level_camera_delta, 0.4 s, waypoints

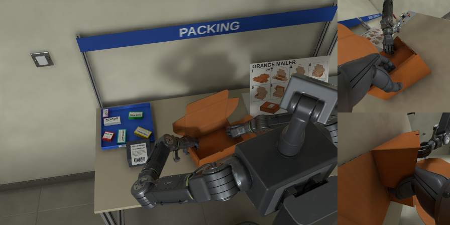R 260 1309 960, -27 76 59, -91 1 -41, 0, tips 13 37 102, 17 47 104, 4 47 104, -10 46 102, -24 45 91. L 51 1269 833, 22 97 12, -85 25 -47, 35, tips 12 -16 105, 18 -63 105, 4 -63 105, -11 -64 102, -24 -74 92. Base. Camera 1327, -4 76 65, 100 5 0

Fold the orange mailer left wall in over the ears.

R501508502500501500500t505530479i500481490m500491496r501495498l501498500 L537439528485489523509t500505500i500495500m500495500r500496500l500502500 B500500500
